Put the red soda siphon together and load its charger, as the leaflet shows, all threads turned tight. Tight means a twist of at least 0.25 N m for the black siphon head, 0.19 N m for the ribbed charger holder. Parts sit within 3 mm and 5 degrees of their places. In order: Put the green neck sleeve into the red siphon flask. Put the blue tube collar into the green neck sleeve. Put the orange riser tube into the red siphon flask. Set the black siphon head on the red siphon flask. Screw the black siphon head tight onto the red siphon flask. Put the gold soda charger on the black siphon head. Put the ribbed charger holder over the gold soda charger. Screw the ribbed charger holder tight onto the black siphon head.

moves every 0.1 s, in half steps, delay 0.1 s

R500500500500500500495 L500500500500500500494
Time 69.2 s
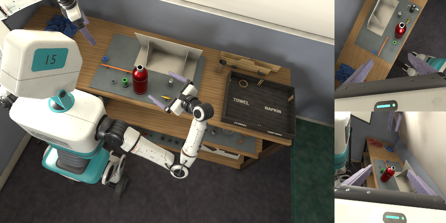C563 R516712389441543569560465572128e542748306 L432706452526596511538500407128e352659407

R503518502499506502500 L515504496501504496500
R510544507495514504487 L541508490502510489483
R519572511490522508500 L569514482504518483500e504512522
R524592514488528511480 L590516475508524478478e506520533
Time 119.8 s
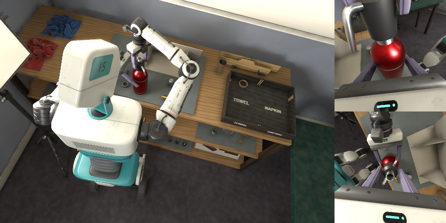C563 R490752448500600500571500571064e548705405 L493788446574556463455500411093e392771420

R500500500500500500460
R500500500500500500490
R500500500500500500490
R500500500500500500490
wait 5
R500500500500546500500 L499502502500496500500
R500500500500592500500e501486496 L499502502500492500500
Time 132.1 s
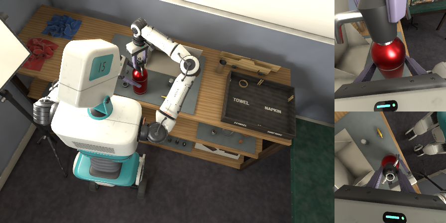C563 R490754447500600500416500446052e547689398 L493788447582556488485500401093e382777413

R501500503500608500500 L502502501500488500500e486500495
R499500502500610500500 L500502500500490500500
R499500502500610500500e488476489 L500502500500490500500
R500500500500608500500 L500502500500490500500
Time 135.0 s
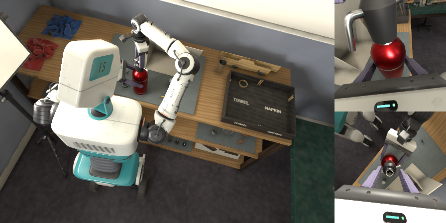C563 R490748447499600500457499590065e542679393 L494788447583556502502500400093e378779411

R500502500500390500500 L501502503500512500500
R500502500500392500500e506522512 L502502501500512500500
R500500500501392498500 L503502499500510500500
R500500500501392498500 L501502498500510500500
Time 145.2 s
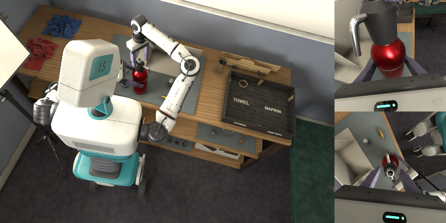C563 R490748447500600500439499421070e547691399 L494788448582556508509500400093e377779410

R500500500501396498500
R502502501501396498500e502516508
R500500500500396500500
R502498501500402500500
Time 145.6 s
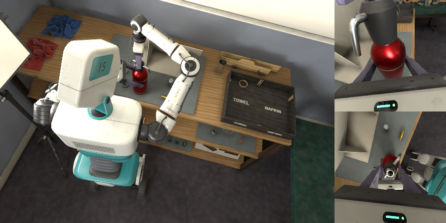C563 R490748447500600500504500400070e547694401 L494788448582556508509500400093e377780410

R512486504502442504500
R528474505503488507500e527494482
R553476505504512512500e550498469
R571488503504520519500e573514458
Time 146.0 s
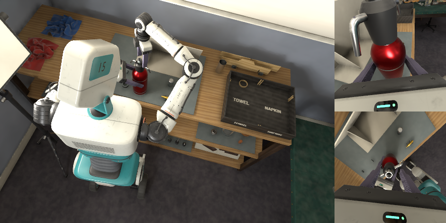C563 R494745448496600502536503407070e550696400 L494788448582556508509500400093e377779410

R576510489501524523500
R567530473497524522460
R553550461493522524460
R543562455492520526460
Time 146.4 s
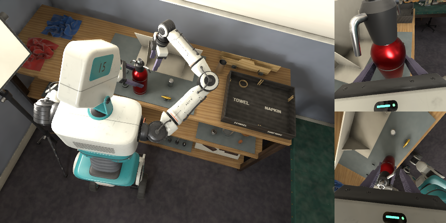C563 R510748444480598504518507402070e568702389 L494788448582556508509500400093e377780410

R540570452491518528500
R538572456491516528465e559552422
R538574463492514529500
R539574471495514528500
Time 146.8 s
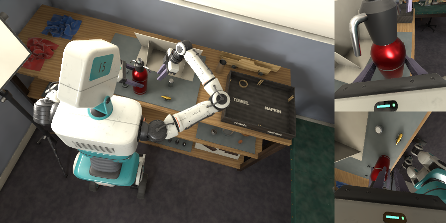C563 R518764435460592502504504400025e583715373 L494788448582556508509500400093e377780410

R544576482496516527500
R546578490497518522500
R543582494499518519500
R541584497500518514500
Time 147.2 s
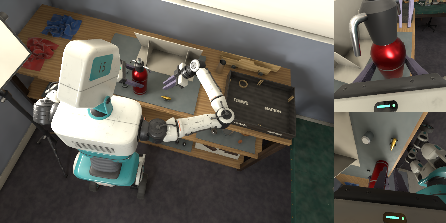C563 R529783431442581507489501401025e591727354 L494788448582556508509500400093e377779410

R537580499499518512500
R530572499500518507500
R523556499501514506500
R513536499501508503500
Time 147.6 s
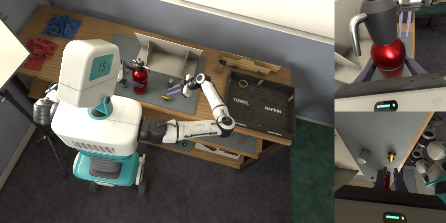C563 R535798430438577514478500403025e592730349 L494788448582556508509500400093e377779410

R507518500
hold
hold
hold
R491522503
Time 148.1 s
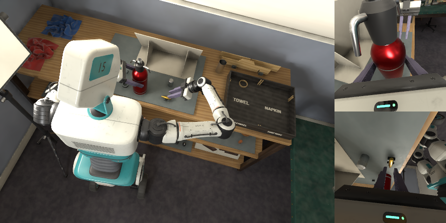C563 R537801430438577515475499403025e592731348 L494788448582556508509500400093e377779410

R479544505
R477548506e497504522
R482538505502500501500
R491522503
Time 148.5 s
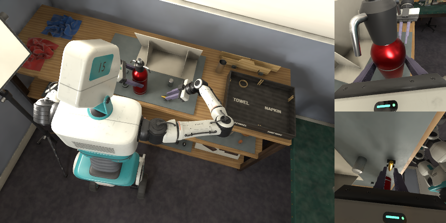C563 R533809431438577515476499403025e591733351 L494788448582556508509500400093e377779410

hold
hold
R500500500500500500475
hold
hold
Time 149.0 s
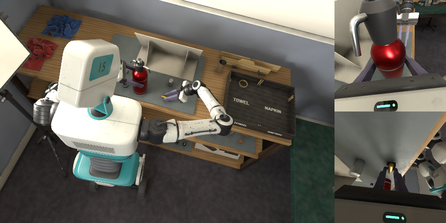C563 R532811431438577516476500403025e591733353 L494788448582556508509500400093e377779410

hold
hold
hold
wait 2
R500472500
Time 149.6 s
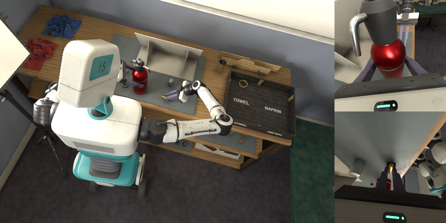C563 R532811431438577516476500403017e591733353 L494788448582556508509500400093e377779410

R499446502501498498500
R495438507507488493500
R492442512515480489500
R491448513519474486500
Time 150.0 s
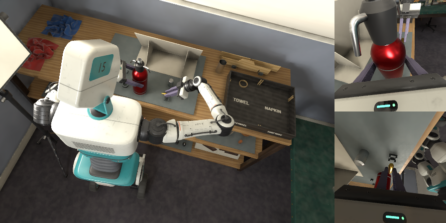C563 R531799433440579516483507402017e591731351 L494788448582556508509500400093e377779410

R489454512520472485500
R489456512520474485500
R490454510520474485500
R490456508520474485500
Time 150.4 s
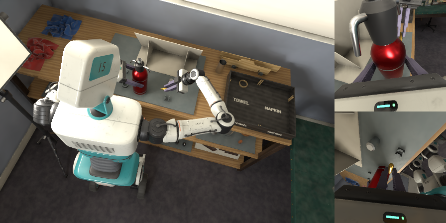C563 R529790435446583516503521402017e591729353 L494788448582556508509500400093e377779410

R490456508520472485500
R490454508520472485500
R488454506520474485500
R488454506523474484500e497482508
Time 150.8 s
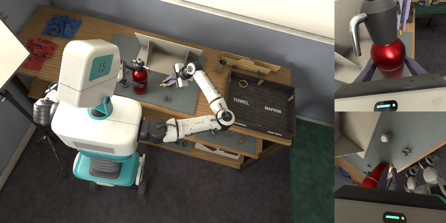C563 R527780436452586519526534410017e591727355 L494788448582556508509500400093e377779410

R487454505523474484500e497482508
R487456505520474485500e498482506
R487456505520474485500
R487454505522474486500
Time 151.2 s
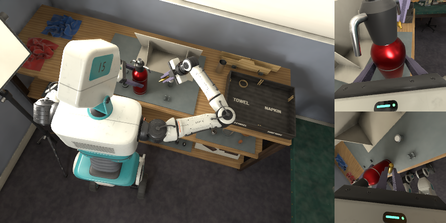C563 R524770438459588525548544424017e590723357 L494788448582556508509500400093e377779410

R485456504522474486500
R485456504521474483500
R484456506521474483500
R482458505522476486500
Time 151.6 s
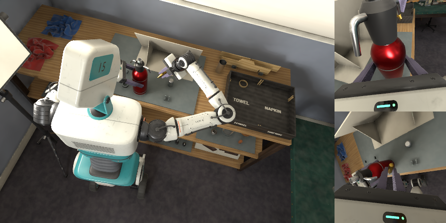C563 R521760439464588532567548443017e589720359 L494788448582556508509500400093e377779410

R479458505522476486500
R479458505523474484500
R479460505523474484500
R479462505523474484500
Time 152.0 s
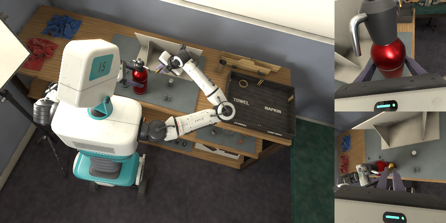C563 R516750440468585541583546469017e588716362 L494788448582556508509500400093e377779410

R478462507524474487500
R475464507524476487500
R475466507522476486500
R473468508523474484500e494484508
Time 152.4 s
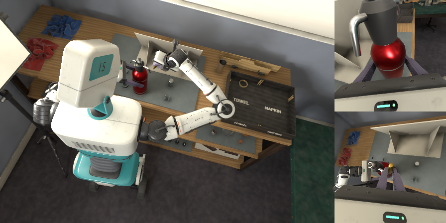C563 R512742441469581549591541490017e587715363 L494788448582556508509500400093e377779410

R471470507525474485500
R470470508524476487500
R469472510524474487500
R467478509522474486500
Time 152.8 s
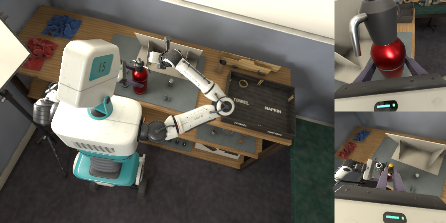C563 R505736443467576557594530515017e586712366 L494788448582556508509500400093e377779410

R467482509522474486500
R465484512524474487500
R463488511522474486500
R464494509521474488500
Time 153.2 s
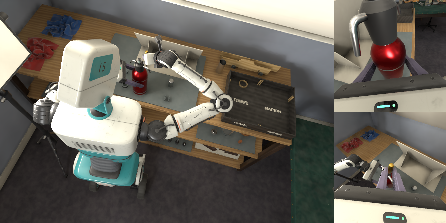C563 R496731445463569563591512540017e584711370 L494788448582556508509500400093e377779410

R466498511518476488500
R474500509514482490500
R484500506509488494500
R493500503506494499500e499498497
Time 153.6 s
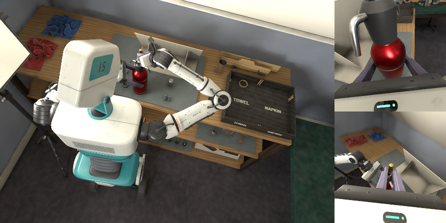C563 R491731447459565564585501553017e583711373 L494788448582556508509500400093e377779410

R497500501503498499500
hold
R500500500
R500502500
R500512500497500501500
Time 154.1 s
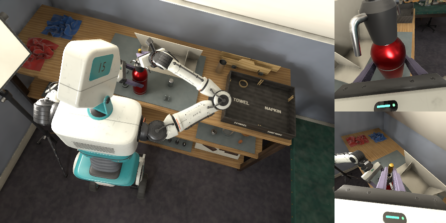C563 R490731447458564565584500554017e583711372 L494788448582556508509500400093e377780410

R498524499
R498528499498500499500
R498524499
R500524500
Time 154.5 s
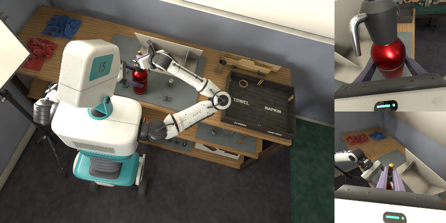C563 R490735447458565564584500554017e583712373 L494788448582556508509500400093e377780410

R500524500
R500514500
hold
R500502500
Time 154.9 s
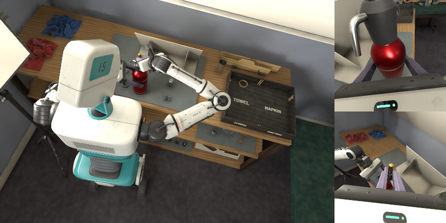C563 R490740447459565564584500554017e584714372 L494788448582556508509500400093e377780410

hold
hold
hold
R500500500500500500519
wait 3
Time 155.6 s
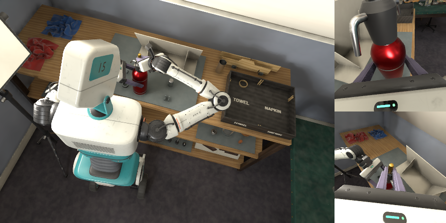C563 R490740447459565564584500554025e584714372 L494788448582556508509500400093e377780410

hold
hold
R503488495
R510468485
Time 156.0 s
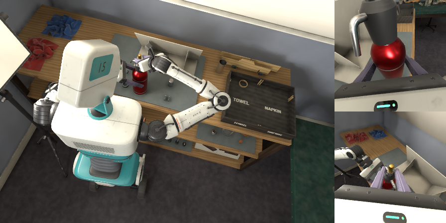C563 R490740447459565564584500554036e584714372 L494788448582556508509500400093e377780410

R530464482500502500508
R557480484500504500500
R578506493500506500518
R587530504502508501500
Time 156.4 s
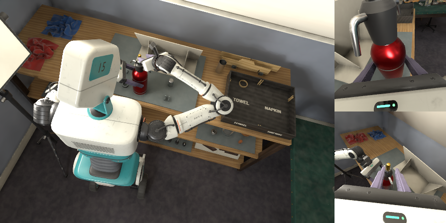C563 R497734443460565565585500553036e587714365 L494788448582556508509500400093e377780410

R584548512502508501528
R580562514500510500500
R571572517500512500500
R559580517502512501500
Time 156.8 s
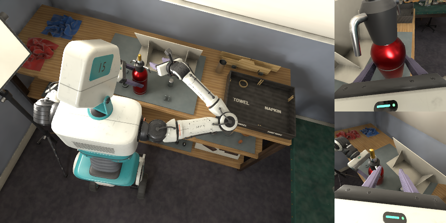C563 R517746446464564568589500546064e592724347 L494788448582556508509500400093e377780410

R549586517503512499500
R541590518503514499500
R535594519502514501500
R534594518502514501500
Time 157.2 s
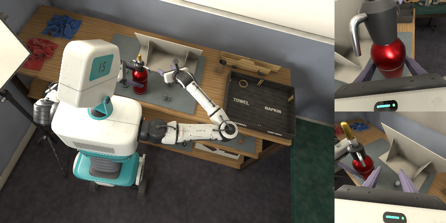C563 R527762449470563572592500539064e593727341 L494788448582556508509500400093e377780410

R535594517503514499500
R534592518503512499500
R534590518502512501500e501512513
R530586516502512501500e499510519
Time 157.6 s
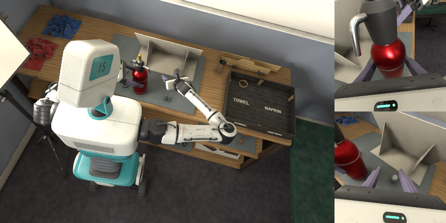C563 R534783453476561575595500530064e592730341 L494788448582556508509500400093e377780410

R525570513503510499500
R519550508500508500500
R511528505500504500500
R505510503
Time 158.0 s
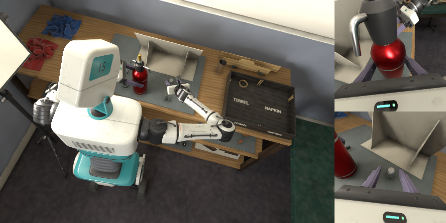C563 R540799456482561577597500523064e592733345 L494788448582556508509500400093e377779410

hold
hold
R498518513
R495538525
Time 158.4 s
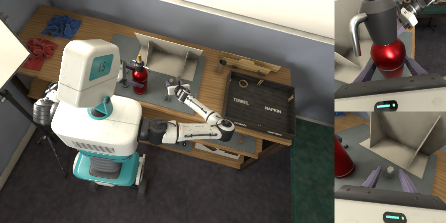C563 R540800456482560578597500522064e592734347 L494788448582556508509500400093e377779410

R492544529500502500500
R494534523
R498520513
R499506504
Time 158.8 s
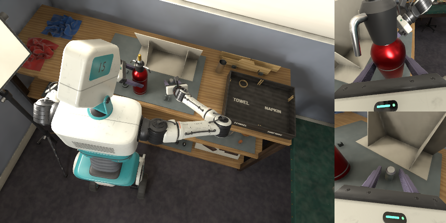C563 R539808461483560578598500522064e591738353 L494788448582556508509500400093e377779410

hold
R500500500501500498460
R500500500501500498460
R500500500500500500460
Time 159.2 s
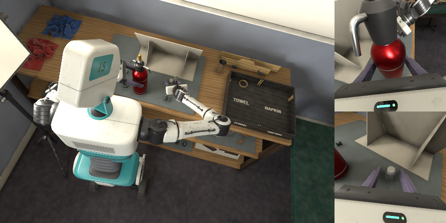C563 R539809462483560578598500522064e590739353 L494788448582556508509500400093e377779410

hold
R500500500500500500460
R500500500500500500467
R500500500
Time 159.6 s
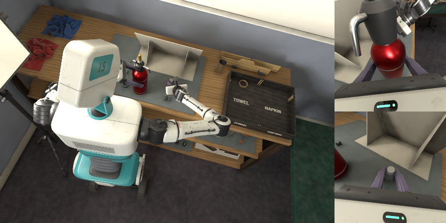C563 R539809462483560578598500522033e590739353 L494788448582556508509500400093e377779410

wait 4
R500476500
R498448499
R487426498500496500500
R473416496500494500500
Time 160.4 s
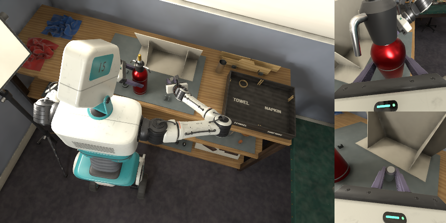C563 R539803462483560578598500521033e591736352 L494788448582556508509500400093e377779410

R464410492500492500500
R460408492500490500500
R460408492500490500500
R460410492499492502500
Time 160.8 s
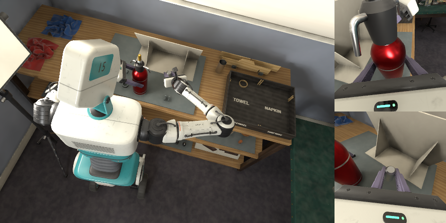C563 R532784460479560577596499527033e592731350 L494788448582556508509500400093e377779410

R457408492499492502500
R457408492500490500500
R459408493500490500500
R457408492500490500500e492466526
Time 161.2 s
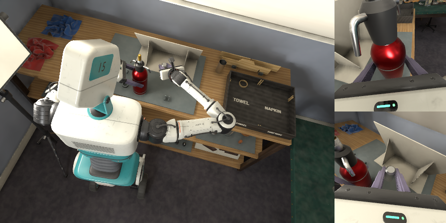C563 R523764458474560575594500533033e591726352 L494788448582556508509500400093e377779410

R458408490500490500500
R460408492500492500500
R460410492500492500500
R457410492502490501500
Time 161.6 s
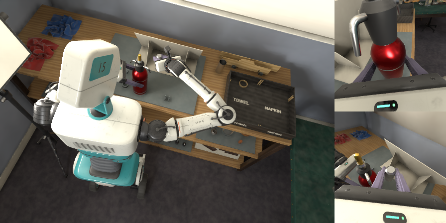C563 R513743456468561573592500540033e589719358 L494788448582556508509500400093e377780410

R452412491502490501500
R445422489500488500500
R430450486500486500500e476462539
R424476484500486500500e475466536
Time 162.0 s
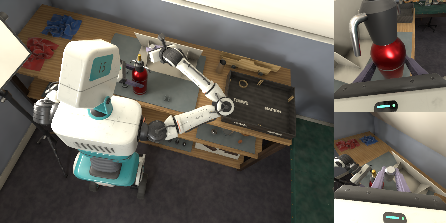C563 R503724454463561570588500547033e585711367 L494788448582556508509500400093e377780410

R437492486502490501500
R458498490501492503500
R479500495
hold
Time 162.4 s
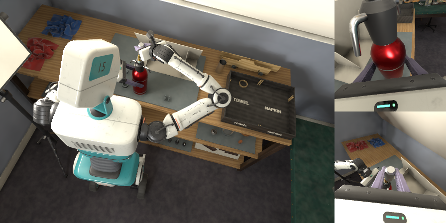C563 R489721451457560567584500554033e581706373 L494788448582556508509500400093e377779410

hold
hold
R497514501
R496526499
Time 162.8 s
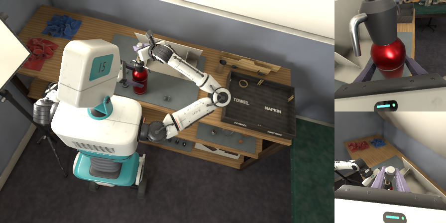C563 R488722451456560567584500555033e581706374 L494788448582556508509500400093e377779410

R497530501
R500532500
R500540500
R500546500
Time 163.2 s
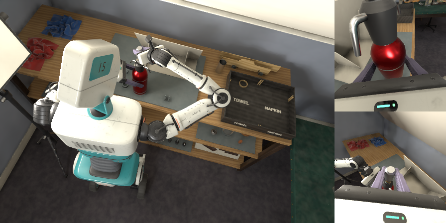C563 R488728451456560567584500555033e582709374 L494788448582556508509500400093e377779410

R500542500
R500530500
R500516500
R500504500498500499500
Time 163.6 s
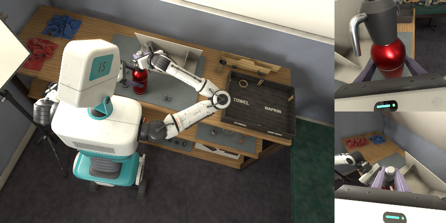C563 R488736451456560567584500555033e583712373 L494788448582556508509500400093e377779410

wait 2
R500502500500500500510
hold
R500502500498500499500
hold
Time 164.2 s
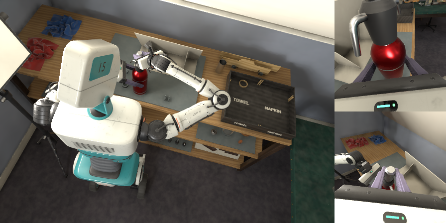C563 R488737450456560567584500555043e583713373 L494788448582556508509500400093e377779410

R500500500498500499500
R500502500493500495500
R502502501485500490500
R502504501479500485500
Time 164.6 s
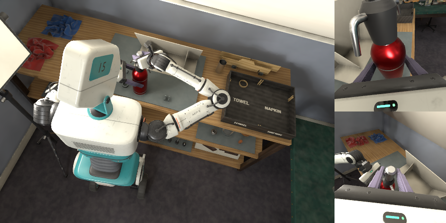C563 R488737450458564564584500555043e581710376 L494788448582556508509500400093e377779410

R501506498474500482500
R502506497470500480500e459456538
R502504497470500480500
R502502497470502480500
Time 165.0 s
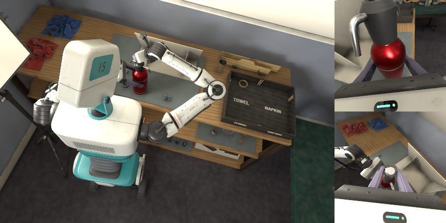C563 R488738450466579551584500555043e575704382 L494788448582556508509500400093e377779410

R502504497470502480500
R502504497472500481500
R504502498471500482500
R505502496470500480500
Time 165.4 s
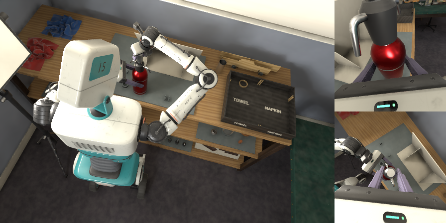C563 R488739449480593532584500555043e564698391 L494788448582556508509500400093e377779410

R503502495470500480500
R502500497474500482500
R502500497475500483500
R502500497480500486500
